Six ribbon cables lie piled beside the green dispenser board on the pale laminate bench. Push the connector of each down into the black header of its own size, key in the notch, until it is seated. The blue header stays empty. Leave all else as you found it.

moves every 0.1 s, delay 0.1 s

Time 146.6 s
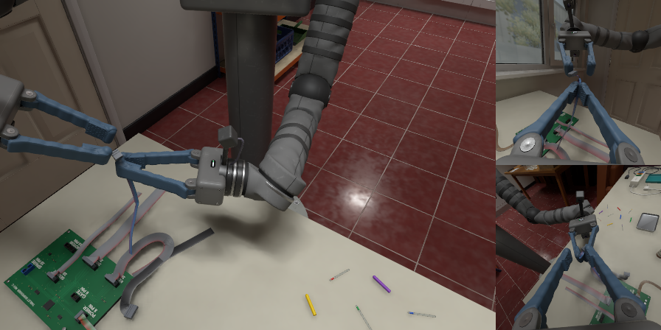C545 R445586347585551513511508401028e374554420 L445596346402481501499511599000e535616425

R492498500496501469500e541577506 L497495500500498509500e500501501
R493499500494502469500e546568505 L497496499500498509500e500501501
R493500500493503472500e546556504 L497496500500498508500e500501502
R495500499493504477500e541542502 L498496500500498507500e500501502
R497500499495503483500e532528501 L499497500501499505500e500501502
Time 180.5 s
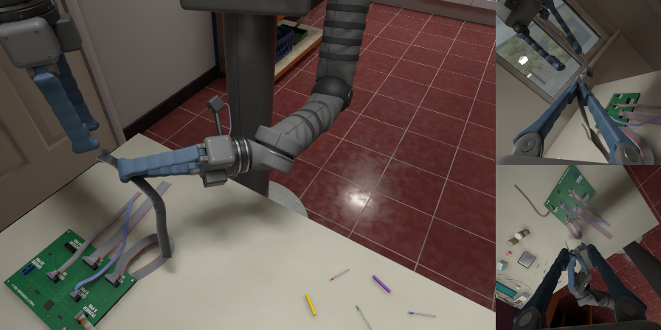C545 R440580344509599492467511594038e383543410 L448593340406486468471584546000e551621431

R500503502514519488500 L499501499502510498500
R500504502519527484500 L499501499503514497500
R500505502521530482500 L499501499502516498500
R499505503522531482500 L499500499502516498500
R499505502522532482500 L498500499501516499500
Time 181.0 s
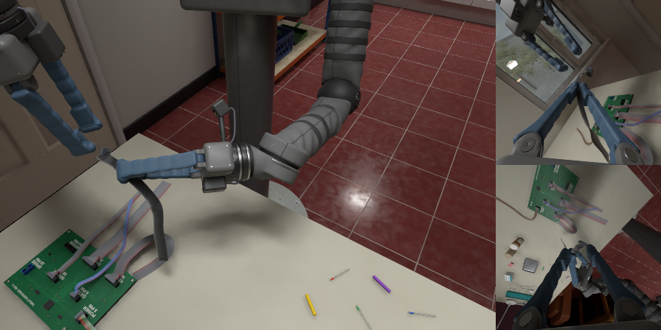C545 R439582345524597505493496600035e383541410 L448594340403489480480583552000e553618423

R498505502523532483500 L498500499501516500500
R498506503524531483500 L499500499500516501500
R498506502524531483500 L499500499499515501500
R498507503524531483500 L499499499499515501500
R499507503522528484500 L498499500498514502500
